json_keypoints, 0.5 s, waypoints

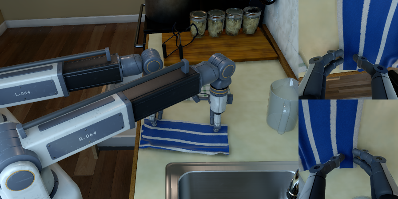R 659 -306 933, 2 2 -100, 76 65 2, 18, tips 0 -17 145, 12 18 147, -12 18 147. L 535 -131 933, 0 0 -100, -83 -55 0, 21, tips 0 19 145, 12 -19 146, -12 -18 147. Camera -27 -782 1693, 50 61 -61, 73 -67 -7
{"right": {"points": [656.8, -308.3, 1052.7, 644.4, -318.9, 932.3, 673.3, -294.0, 933.2], "thumb": [0.0, -17.3, 145.2], "index": [11.5, 17.7, 147.2], "middle": [-11.5, 18.2, 147.0]}, "left": {"points": [535.3, -130.4, 1052.7, 518.2, -141.7, 932.7, 552.2, -119.3, 932.7], "thumb": [0.0, 19.3, 145.4], "index": [11.5, -18.7, 146.4], "middle": [-11.5, -18.3, 146.9]}}

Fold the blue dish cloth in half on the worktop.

{"right": {"points": [658.4, -307.0, 1049.4, 643.5, -319.0, 929.2, 674.5, -292.3, 929.6], "thumb": [0.0, -20.3, 146.2], "index": [11.5, 19.1, 147.8], "middle": [-11.5, 17.2, 147.0]}, "left": {"points": [537.1, -128.2, 1050.5, 518.1, -140.8, 930.9, 552.0, -118.8, 930.1], "thumb": [0.0, 18.8, 145.4], "index": [11.5, -18.4, 146.1], "middle": [-11.5, -19.0, 146.4]}}
